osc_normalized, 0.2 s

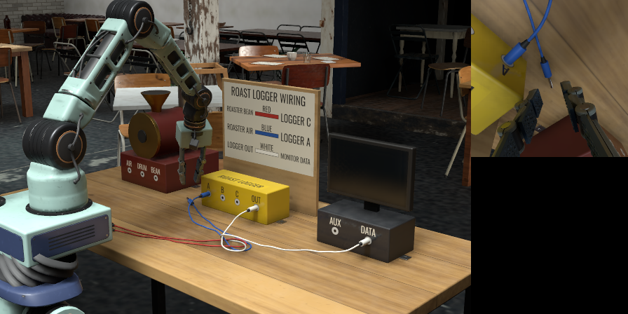R 589 160 93, 16 30 -94, -88 47 0, 35. Base. Camera -808 -1355 680, 70 67 -25, 69 -73 -1

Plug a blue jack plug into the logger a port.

[-0.012, 0.015, 0.002, -0.058, 0.040, 0.003, 0.53, 0.000, 0.000, 0.000]
